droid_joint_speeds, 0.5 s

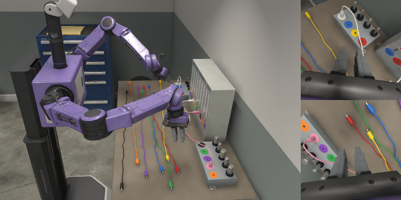R joints 106 53 79 87 -57 -106 0, 591 -321 979, 17 -10 -98, -90 39 -19, 20. L joints 138 21 36 101 -72 -78 -45, 609 234 1004, 52 46 -72, 69 -72 5, 20. Torso joints 699. Base. Camera 382 -1207 1684, 8 87 -50, 100 -8 2

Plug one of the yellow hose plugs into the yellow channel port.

[0.06, -0.43, -0.27, 0.08, 0.12, -0.44, 0.32, 0.78, -0.11, 0.17, -0.33, -0.21, 0.06, -0.09, 0.18, 0.79, 0.001, 0.000, 0.000, 0.000]
